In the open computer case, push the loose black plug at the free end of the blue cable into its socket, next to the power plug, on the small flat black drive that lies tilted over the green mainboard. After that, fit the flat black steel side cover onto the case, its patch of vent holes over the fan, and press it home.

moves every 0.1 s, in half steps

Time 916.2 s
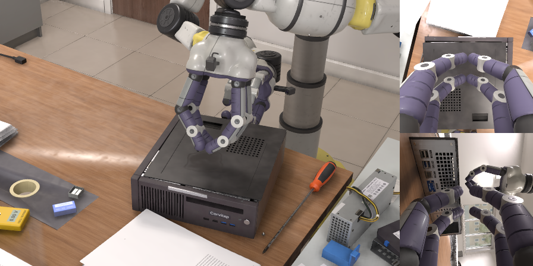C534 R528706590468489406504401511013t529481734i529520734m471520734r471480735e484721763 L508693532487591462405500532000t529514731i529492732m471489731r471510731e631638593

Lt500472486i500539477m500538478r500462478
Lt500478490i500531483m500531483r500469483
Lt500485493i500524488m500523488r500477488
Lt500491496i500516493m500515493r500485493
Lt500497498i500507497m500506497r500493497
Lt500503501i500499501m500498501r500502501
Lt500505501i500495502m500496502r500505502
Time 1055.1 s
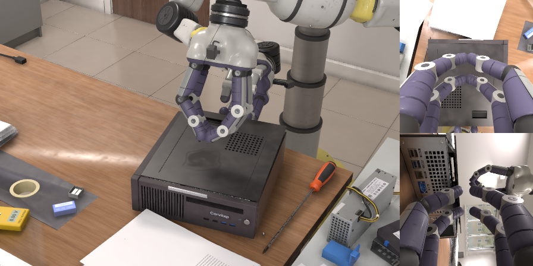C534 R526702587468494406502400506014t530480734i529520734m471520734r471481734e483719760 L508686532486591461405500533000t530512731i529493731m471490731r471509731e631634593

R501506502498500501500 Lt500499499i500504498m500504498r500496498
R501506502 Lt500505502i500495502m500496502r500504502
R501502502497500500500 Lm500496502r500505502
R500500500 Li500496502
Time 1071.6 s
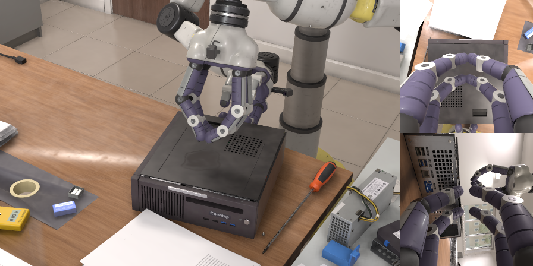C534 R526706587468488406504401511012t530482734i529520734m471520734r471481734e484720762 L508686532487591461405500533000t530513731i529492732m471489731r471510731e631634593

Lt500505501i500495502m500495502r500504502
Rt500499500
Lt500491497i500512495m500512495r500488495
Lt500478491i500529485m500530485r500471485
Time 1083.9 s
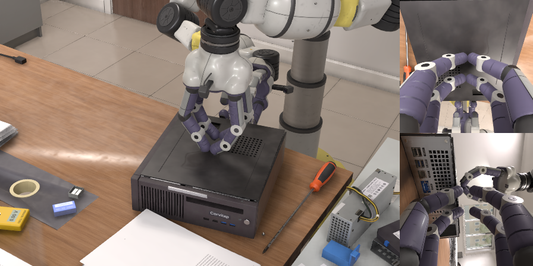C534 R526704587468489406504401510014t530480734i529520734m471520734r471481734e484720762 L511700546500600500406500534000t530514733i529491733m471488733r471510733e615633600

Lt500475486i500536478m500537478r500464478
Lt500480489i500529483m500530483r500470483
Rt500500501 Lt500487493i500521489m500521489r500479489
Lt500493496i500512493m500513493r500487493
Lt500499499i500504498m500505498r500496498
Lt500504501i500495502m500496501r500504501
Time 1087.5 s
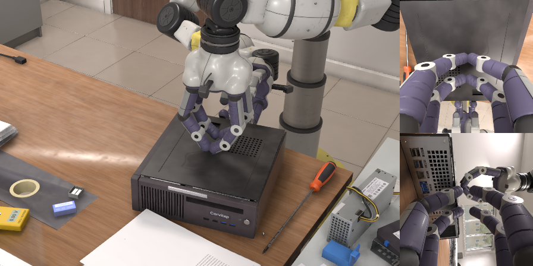C534 R526703587468489406503401510014t529480735i529520734m471520734r471481734e484720761 L511700546500600500406500534000t530513731i529493731m471489731r471510731e615633600

Li500494503m500495502r500504502
Lt500503501i500496502
Lt500489496i500515493m500516493r500484493
Lt500476490i500533482m500533483r500467483
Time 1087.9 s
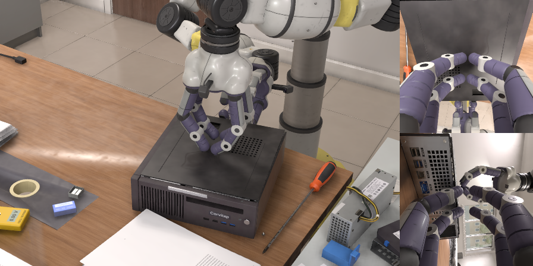C534 R526703587468489406503401510014t529480735i529520734m471520734r471481734e484720761 L511700546500600500406500534000t530515731i529491732m471488732r471510732e615633600

Lt500474487i500536478m500537479r500464479
Lt500482491i500527485m500528485r500472485
Rt501497501 Lt500488494i500520490m500520490r500481490
Lt500494497i500511494m500512494r500489494
Lt500500499i500503499m500503499r500497499
Rt500497501 Lt500506502i500495502m500495502r500505502
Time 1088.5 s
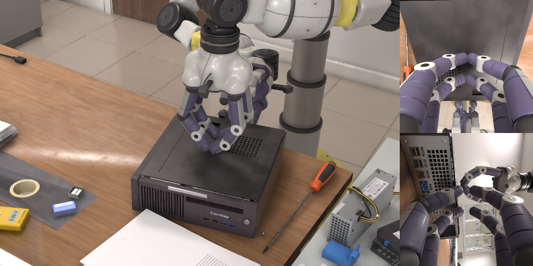C534 R525703587468489406503401510014t530480735i529520734m471520734r471481734e484720761 L511700546500600500406500534000t530514731i529492732m471488731r471510731e615633600

Lt500505502
Lt500503501r500503501
Lt500488495i500515493m500516493r500484493
Lt500476489i500532483m500533483r500467483
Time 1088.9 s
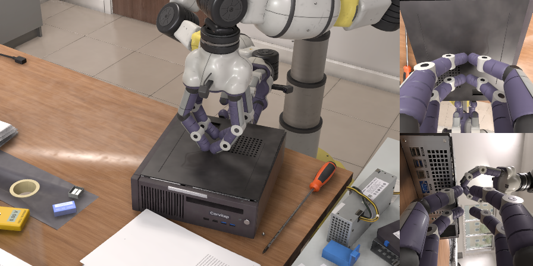C534 R525703587468489406503401510014t530480735i529520734m471520734r471481734e484720761 L511700546500600500406500534000t530513731i529493731m471489731r471509731e615633600

Lt500474487i500536479m500537479r500463479
Lt500481491i500527485m500528485r500472485
Lt500488494i500519490m500520490r500481490
Rt499497500 Lt500494497i500511495m500512495r500489495
Rt499497500 Lt500500499i500503499m500503499r500497499
Rt499497501 Lt500505502i500494503m500495502r500505502
hold
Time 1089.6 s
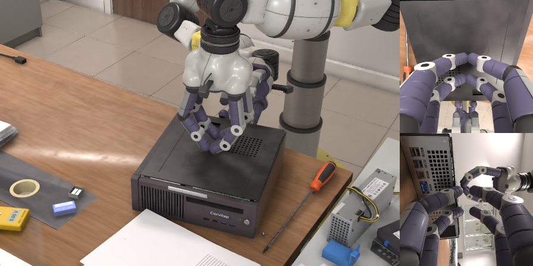C534 R526703586468489406503401510014t529480734i529520734m471520734r471481734e484720761 L511700546500600500406500534000t530515731i529491732m471488732r471511732e615633600

Li500496502r500503501
Lt500491496i500513494m500513494r500487494
Lt500478490i500530484m500530485r500470485
Lt500473487i500537478m500537479r500463479
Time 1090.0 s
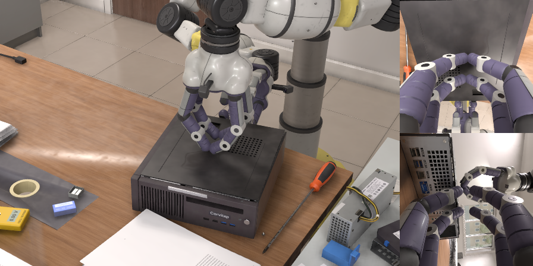C534 R526703587468489406503401510014t529480734i529520734m471520734r471481734e484720761 L511700546500600500406500534000t530513731i529493731m471489731r471509731e615633600

Lt500479490i500530482m500531483r500469483
Rt500497502 Lt500486493i500523488m500523488r500477488
R499500498 Lt500492496i500515493m500515493r500486493
Lt500498498i500506497m500507497r500494497
R499498498 Lt500504501i500498501m500498501r500502501
Rt501497501e493494495 Lt500505502i500495502m500495502r500504502
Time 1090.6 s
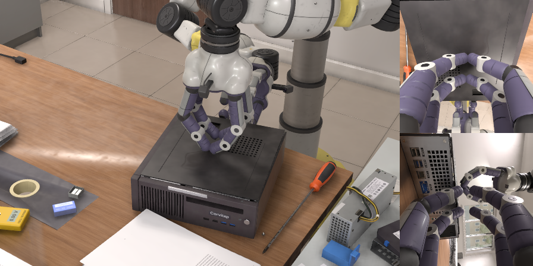C534 R526703587468489406503401510014t529480735i529520734m471520734r471481734e484720761 L511700546500600500406500534000t530514731i529492732m471489731r471510731e615633600

Li500495502
Lt500495498i500506497m500507497r500493497
Lt500481492i500525488m500525488r500475488
Lt500472487i500539478m500539479r500462479
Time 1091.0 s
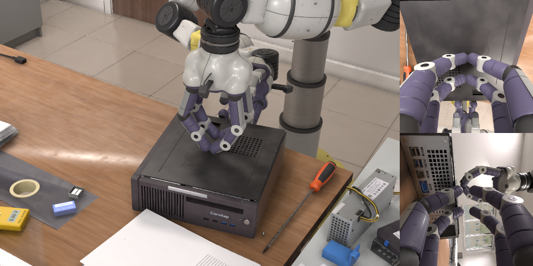C534 R525703587468489406503401510014t530480735i529520734m471520734r471481734e483719761 L511700546500600500406500534000t530513731i529493731m471489731r471509731e615633600

Lt500477489i500532482m500533482r500467482
Lt500484493i500524488m500525488r500476488
Rt499498500 Lt500491495i500516492m500516492r500484492
Lt500496498i500508497m500508497r500492497
Lt500502500i500499500m500500501r500501500
Rt500498501 Lt500505501i500495502m500496502r500505502
Lt500504501i500495502m500496501
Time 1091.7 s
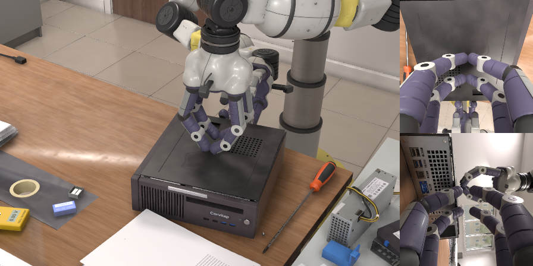C534 R526703587468489406503401510015t529480734i529520734m471520734r471481734e483719761 L511700546500600500406500534000t530515732i529491732m471488732r471512732e615633600

Lt500498500i500503500m500502499r500497499
Lt500484494i500522490m500521490r500479490
Lt500473488i500537479m500536480r500464480
Rt500499500 Lt500477489i500532481m500532482
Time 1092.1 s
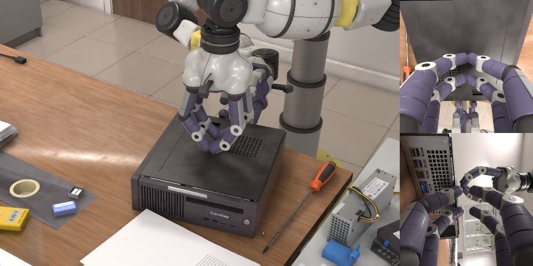C534 R526703587468489406503401510015t529480735i529520734m471520734r471481734e483719761 L511700546500600500406500534000t530512731i529493732m471490731r471509731e615633600

Lt500484492i500524486m500524487r500476487
Lt500490495i500516491m500516492r500484492
Rt500499501 Lt500496498i500508496m500507497r500493497
Lt500502500i500499500m500499500r500501500
Lt500505501i500496502m500495502r500505502
Li500496502
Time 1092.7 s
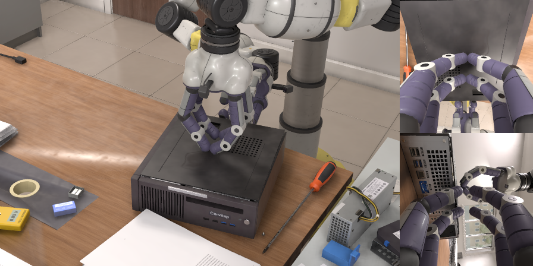C534 R526703587468489406503401510014t529480735i529520734m471520734r471481734e483719761 L511700546500600500406500534000t530515732i529490733m471487732r471511732e615633600

Lt500496499i500507498m500506498r500494498
Rt500500501 Lt500482492i500525487m500524488r500476488
Lt500472486i500538477m500538478r500462478
Lt500477489i500532481m500532482r500468482
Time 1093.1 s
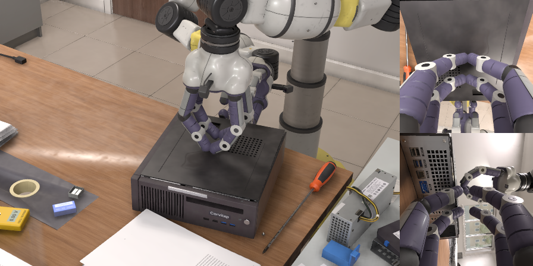C534 R526703587468489406503401510014t529481735i529520734m471520734r471481734e483719761 L511700546500600500406500534000t530512731i529493732m471490730r471509730e615633600

Rt500499500 Lt500484492i500524487m500524488r500477488
Lt500490496i500516492m500516493r500485493
Lt500496498i500508496m500507497r500493497
Lt500502500i500499500m500499500r500501500
Lt500505501i500495502m500495502r500505502
Lr500504502
Lt500499500i500502500m500501500r500499500
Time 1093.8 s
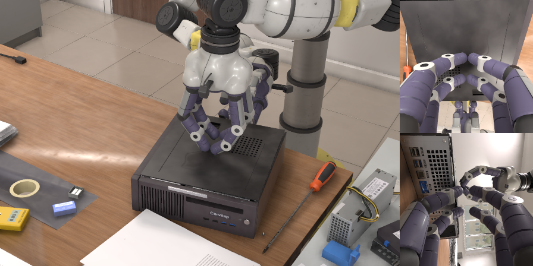C534 R526703587468489406503401510014t529480735i529520734m471520734r471481734e483719761 L511700546500600500406500534002t530517732i529489733m471485732r471513732e615633600

Rt500499499 Lt500485494i500521490m500520491r500480491
Lt500474488i500536480m500535481r500465481
Lt500475488i500535479m500535481r500466480
Lt500482491i500527485m500526486r500474486
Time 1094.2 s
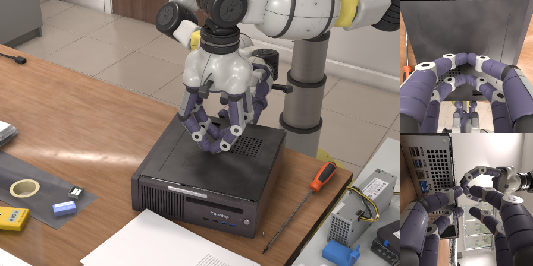C534 R525703586468489406504401510014t529480734i529520734m471520734r471481734e483719761 L511700546500600500406500534000t530512731i529492732m471489731r471509731e615633600

Lt500489494i500519490m500518491r500482491
Lt500495498i500511495m500510496r500490496
Rt500500501 Lt500501500i500502499m500501500r500499500
Lt500505501i500495502m500495502r500505502
hold
Lt500501500i500500499m500501500r500499500
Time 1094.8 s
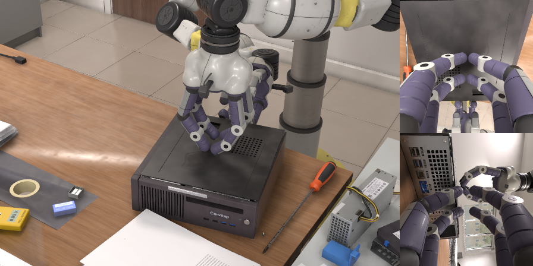C534 R525703587468489406504401510014t529480735i529520734m471520734r471481734e483719761 L511700546500600500406500534003t530517732i529489733m471485732r471513733e615633600

Lt500486494i500519490m500520491r500481491
Lt500475488i500535480m500535481r500465481
Lt500476488i500533481m500535480r500465480
Lt500483492i500525487m500526487r500474486
Lt500489495i500517492m500518491r500482491
Lt500495497i500509496m500510495r500490495
Lt500501500i500501500m500502499r500499499
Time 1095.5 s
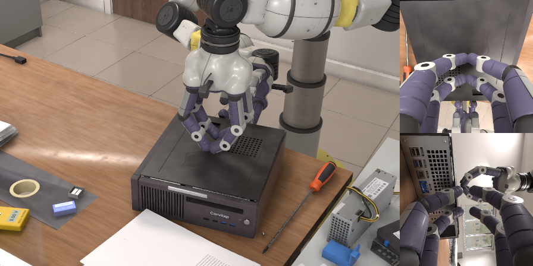C534 R525703587468489406504401510014t529480735i529520734m471520734r471481734e483719761 L511700546500600500406500534000t530514731i529493731m471489731r471509731e615633600

Lt500505502i500494503m500495502r500505502
Lm500496502
Lt500500499i500499500m500501500r500499500
Lt500486494i500519490m500519491r500481491
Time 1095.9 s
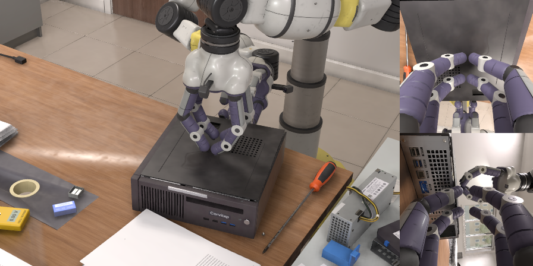C534 R525703587468489406504401510014t529480735i529520734m471520734r471481734e483719761 L511700546500600500406500534000t530516731i529490733m471487732r471511732e615633600

R500500500 L500496500t500482492i500525487m500525488r500475488
R501500504 L500484500t500506501i500498499m500499499r500501499
R505500512 L500470500t500540505i500456506m500458505r500543505
R508500522 L501460502t500561504i500435505m500442505r500560505e493488501
